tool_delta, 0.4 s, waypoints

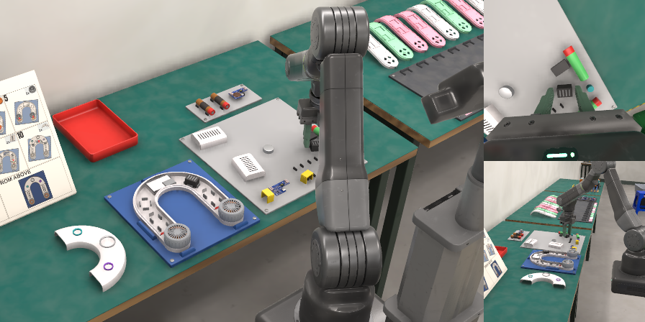R 262 1234 1638, 0 100 0, 99 0 16, 42. Base. Camera 1259, 4 62 78, 100 -6 0

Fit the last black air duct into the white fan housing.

R500500500500501500480 B500500500
